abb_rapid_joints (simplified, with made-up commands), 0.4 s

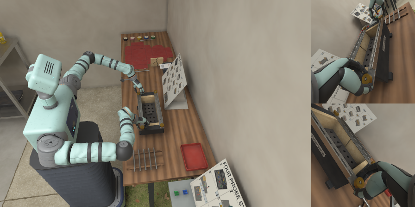R joints 83 22 -85 99 69 -92 119, 445 68 994, 1 -1 -100, 98 19 0, 30, tips 11 18 104, 21 61 105, 6 61 105. L joints 34 88 -48 97 122 -46 -24, 447 408 993, -1 1 -100, -76 65 1, 27, tips 15 -19 104, 21 -59 105, 5 -60 105. Torso joints 344. Base. Camera 428 -725 2026, 9 69 -72, 99 -13 0
T_ROB_R: MoveAbsJ [82.6,22.0,-85.0,99.0,69.3,-92.1,118.8], v10, fine, tool0;
T_ROB_R: g_MoveTo 29.9;
T_ROB_R: Set_thumb [10.7,18.2,104.4];
T_ROB_R: Set_index [21.0,60.6,105.0];
T_ROB_R: Set_middle [5.7,60.7,104.9];
T_ROB_L: MoveAbsJ [33.9,88.2,-48.3,96.7,122.2,-46.4,-24.1], v10, fine, tool0;
T_ROB_L: g_MoveTo 27.5;
T_ROB_L: Set_thumb [14.5,-19.5,103.8];
T_ROB_L: Set_index [20.7,-59.4,104.9];
T_ROB_L: Set_middle [5.4,-59.7,104.7];
Set_torso [344.5];
Set_base [0.0,0.0,0.0];

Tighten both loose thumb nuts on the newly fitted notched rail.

T_ROB_R: MoveAbsJ [80.3,28.0,-83.7,100.2,65.0,-70.8,86.0], v60, fine, tool0;
T_ROB_R: g_MoveTo 30.4;
T_ROB_R: Set_thumb [11.7,17.4,104.4];
T_ROB_R: Set_index [20.0,60.6,105.0];
T_ROB_R: Set_middle [5.8,61.2,105.1];
T_ROB_L: MoveAbsJ [36.7,92.0,-54.6,111.6,70.8,-44.7,56.7], v150, fine, tool0;
T_ROB_L: g_MoveTo 29.3;
T_ROB_L: Set_thumb [13.6,-18.7,103.9];
T_ROB_L: Set_index [20.2,-60.5,105.0];
T_ROB_L: Set_middle [5.4,-60.7,104.7];
